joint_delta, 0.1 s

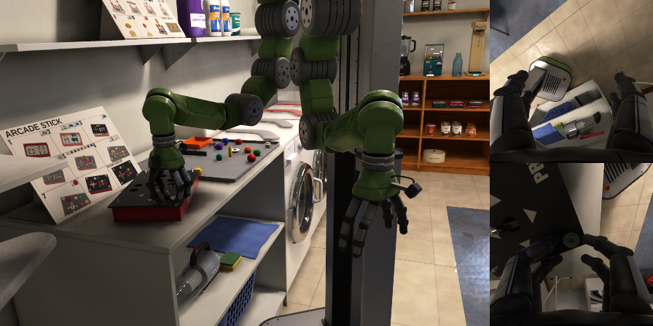R joints -34 14 30 64 129 137 21, 481 74 71, -1 0 -100, -78 62 1, 33, tips 19 -24 147, 18 24 146, -18 24 146, -18 -23 147. L joints 89 -40 46 107 118 151 -129, 86 440 75, 0 0 -100, 92 39 0, 126, tips 18 74 147, 18 -74 147, -18 -74 147, -18 74 147. Torso joints 803. Base. Camera 498 1123 477, -20 -93 -29, -97 23 -5

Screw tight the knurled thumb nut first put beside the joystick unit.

R489472547477503493230501t500500500i500500500m500500500r500500500 B500500500
